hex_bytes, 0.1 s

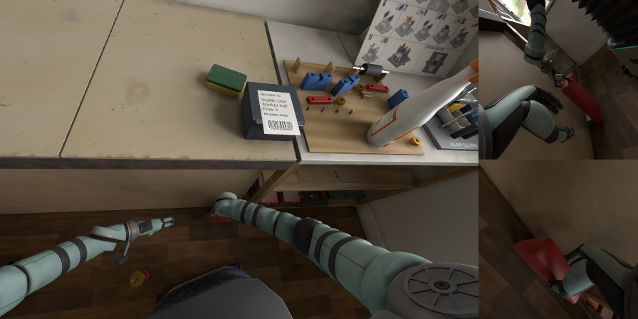R 98 829 151, 24 86 -45, -2 47 88, 2, tips 11 28 103, 18 44 104, 2 43 102. L -146 777 88, 34 93 15, -84 37 -39, 35, tips 12 -15 104, 18 -63 105, 4 -63 105. Base. Head -22 36. Camera 1056, 16 88 45, 98 -18 0

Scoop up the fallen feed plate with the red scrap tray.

7F47FD7FF7FF817816FFF8008008008008008008008008008008008008008008008F6800800800800800800800800800800800800800800
